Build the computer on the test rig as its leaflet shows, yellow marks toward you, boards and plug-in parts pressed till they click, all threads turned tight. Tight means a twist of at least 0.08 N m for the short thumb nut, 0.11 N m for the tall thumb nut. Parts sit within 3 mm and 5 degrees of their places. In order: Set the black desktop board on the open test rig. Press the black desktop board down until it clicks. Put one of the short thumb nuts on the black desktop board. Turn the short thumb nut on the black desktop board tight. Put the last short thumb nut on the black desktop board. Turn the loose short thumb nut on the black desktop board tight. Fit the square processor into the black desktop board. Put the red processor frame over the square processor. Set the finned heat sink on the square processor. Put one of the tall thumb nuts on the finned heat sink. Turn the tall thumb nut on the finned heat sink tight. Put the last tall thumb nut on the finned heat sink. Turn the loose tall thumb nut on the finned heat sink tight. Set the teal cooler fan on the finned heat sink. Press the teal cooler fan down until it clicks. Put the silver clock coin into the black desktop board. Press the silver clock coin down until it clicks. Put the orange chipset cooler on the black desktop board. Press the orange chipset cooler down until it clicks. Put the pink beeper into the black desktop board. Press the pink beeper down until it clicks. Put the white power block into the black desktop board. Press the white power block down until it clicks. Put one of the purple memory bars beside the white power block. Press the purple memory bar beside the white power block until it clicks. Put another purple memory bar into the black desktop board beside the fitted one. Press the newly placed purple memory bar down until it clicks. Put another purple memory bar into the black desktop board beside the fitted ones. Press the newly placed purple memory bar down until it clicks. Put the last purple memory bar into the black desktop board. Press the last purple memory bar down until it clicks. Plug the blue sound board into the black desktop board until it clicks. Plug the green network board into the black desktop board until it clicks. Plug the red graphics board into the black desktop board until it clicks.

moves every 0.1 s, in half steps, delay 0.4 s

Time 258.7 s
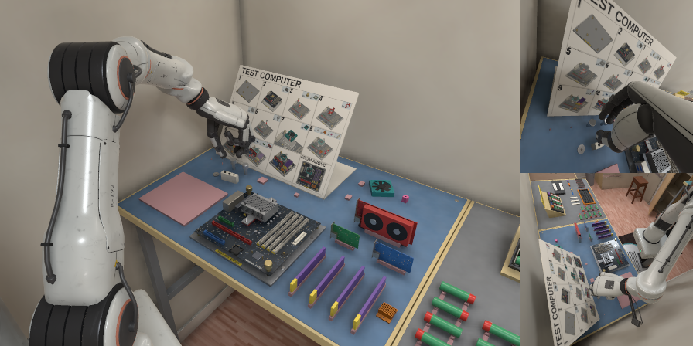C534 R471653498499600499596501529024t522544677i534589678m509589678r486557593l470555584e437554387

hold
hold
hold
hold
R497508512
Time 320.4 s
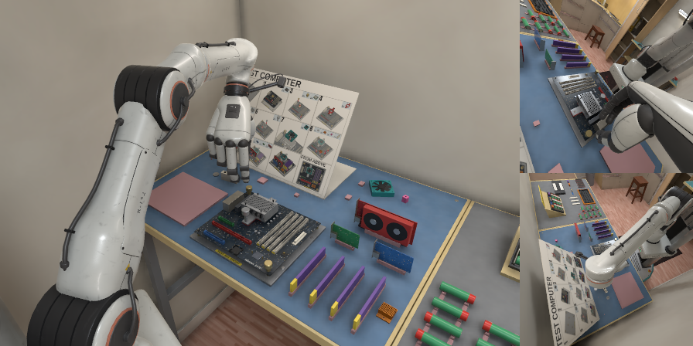C534 R481647464499600499497499400024t521544677i534589678m509589678r486557593l470556584e451568399

R489512567502440498500
R491512570502444498500
R493510562502456498500
R494506546504470499500
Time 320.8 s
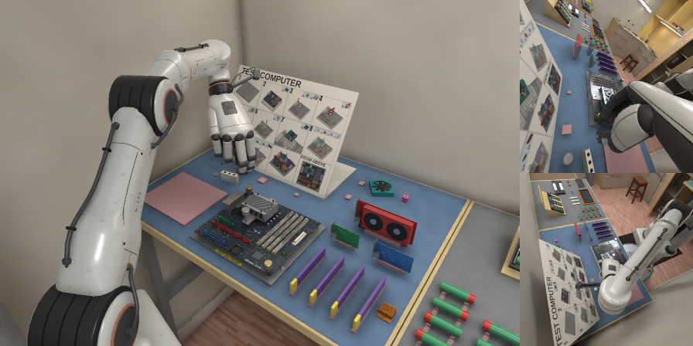C534 R479650478499600499544500410024t521544677i534589678m509589678r486557593l470556584e445574404

R498502526504484499500
R500500510
hold
hold
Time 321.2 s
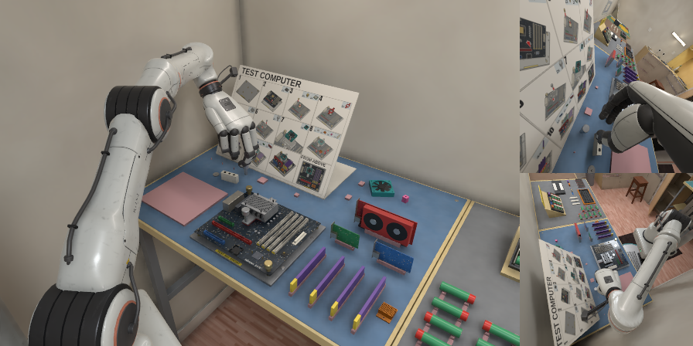C534 R477653491499600499571500430024t521544677i534589678m509589678r486557593l470556584e441580408

hold
hold
hold
hold
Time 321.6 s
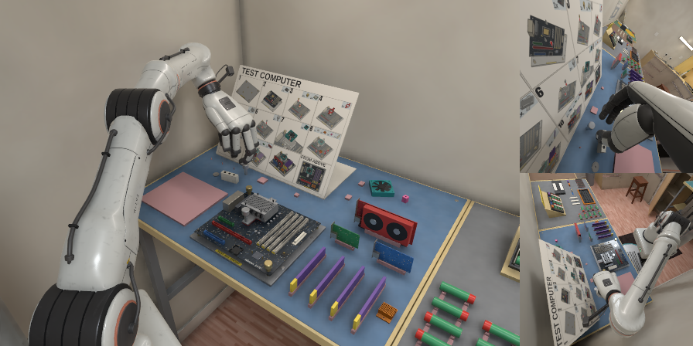C534 R477653493499600500572500431024t521544677i534589678m509589678r486557593l470556584e441580409

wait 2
R509508506500498500500
R517518516
R517530514
R510534508
R505528503
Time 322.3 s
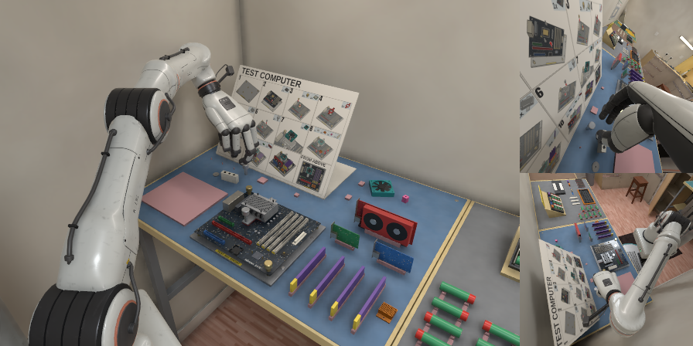C534 R477653493499600500573500431024t521544677i534589678m509589678r486557593l470556584e441580409

R502520498
R499510496
hold
hold
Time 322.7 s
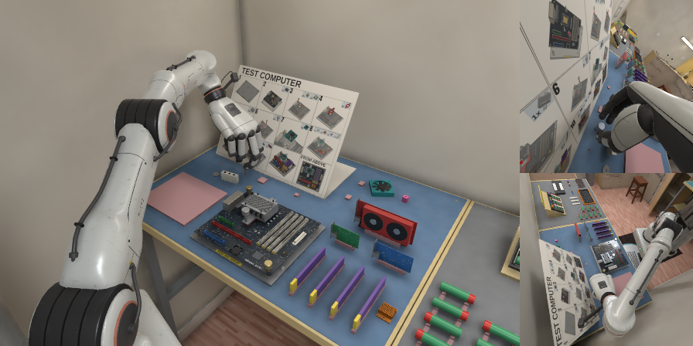C534 R480660496499600499573500432024t521544677i534589678m509589678r486557593l470556584e442587412

R500498498
hold
Rt500503500i500498500m500497500
Rt500505500i500496500m500495500
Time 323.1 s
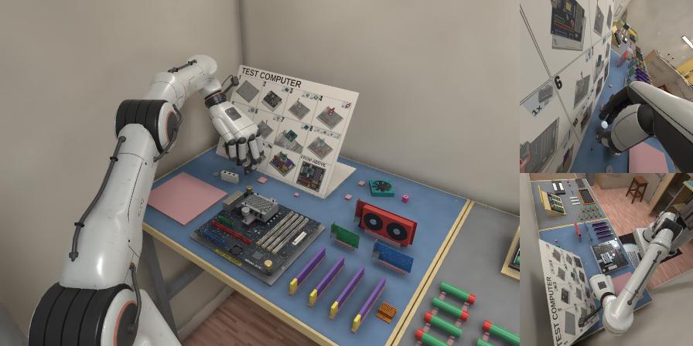C534 R480662496499600500573500432024t521544677i534589678m509589678r486557593l470556584e442587412

Ri500496500m500495500
Rt500504500i500495500m500494500
Rt500504500i500495500m500494500
Rt500499500i500495500m500500499
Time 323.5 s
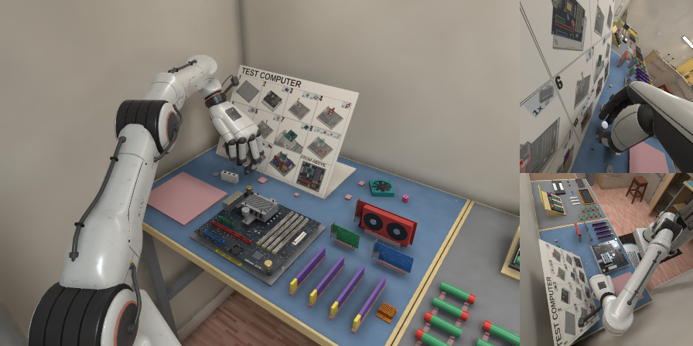C534 R480662496499600500573500432019t521546677i534587678m509586678r486557593l470556584e442588412

Ri500495500
Rt500506498i500499499m500496498
Rt501514496i499497498m499492498r500501497l500500497
Rr500500496l501501496
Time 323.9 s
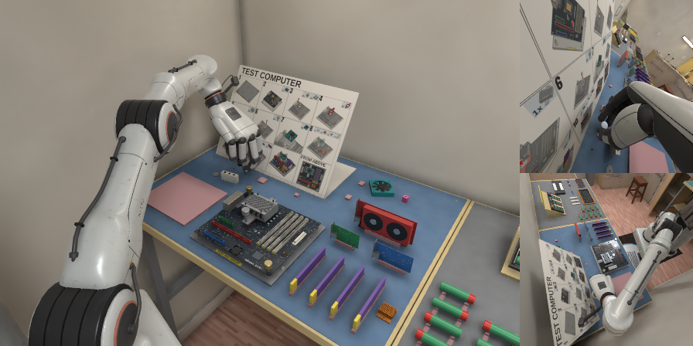C534 R480662496500600500573500432013t521548677i534581678m509582679r486557593l470556584e442587412

Rt501514496i499495498m499492497r500500496
Rt501514496r499500496l501501496
Rm500492497r499500496
Rr500501496l500501497
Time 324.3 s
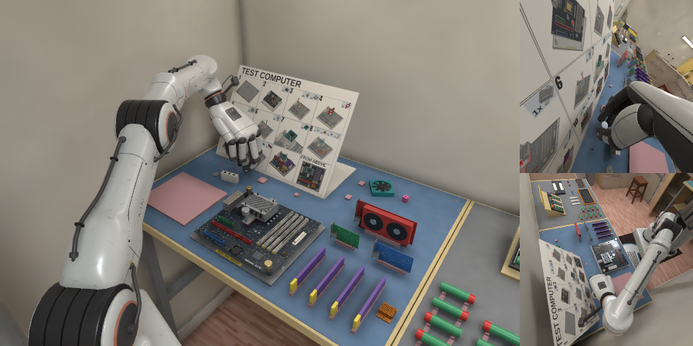C534 R480662496499600500573500432010t522550676i534581678m509582678r486557591l470556582e442588412

Rr500501496l500501497
hold
Rm500491496r500501496l500501497
R500494498
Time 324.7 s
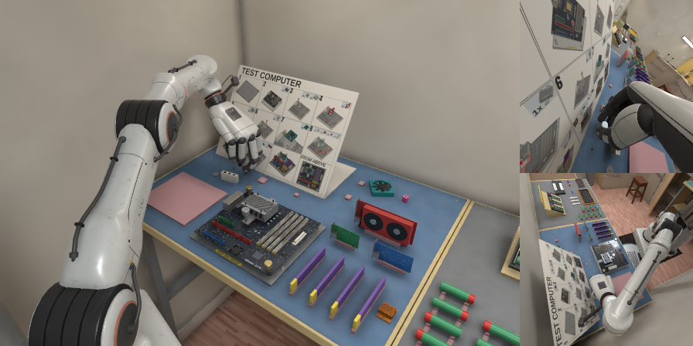C534 R480662496499600500573500432010t522550676i534580677m509582678r486557586l470557578e442588412

R500482498r500501497l500501497
R501468496500496500500r499502498
R503452488500484500500
R507444477500472500500t500514496r499502499
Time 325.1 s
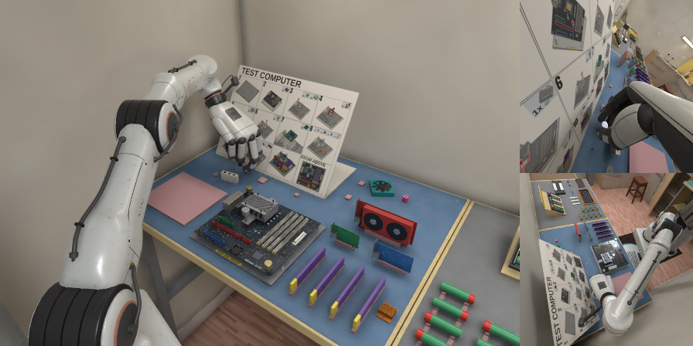C534 R480662496499600500573500432010t522550676i534580677m509582678r486559581l469559574e442588412

R514450464500464500500t500516495i498494498m499490495
R518464455500460500500t501518495i498493498m499489495
R519474449500458500500t501519494m499489495
R521480443502454498500t501518494i498492497
